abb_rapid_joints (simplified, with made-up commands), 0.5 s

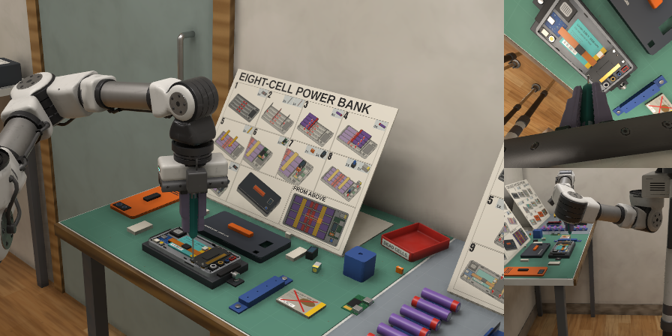R joints -62 102 69 127 67 99 38, 591 -25 950, 0 0 -100, 96 -29 0, 14. Torso joints 537. Base. Camera 132 -912 1466, 51 77 -38, 84 -53 3
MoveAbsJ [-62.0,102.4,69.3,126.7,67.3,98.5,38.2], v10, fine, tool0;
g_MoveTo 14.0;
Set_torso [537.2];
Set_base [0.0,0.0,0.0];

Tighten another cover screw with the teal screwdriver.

MoveAbsJ [-61.8,102.2,69.3,126.6,67.5,98.8,103.6], v10, fine, tool0;
g_MoveTo 0.0;
Set_base [0.1,0.0,0.0];
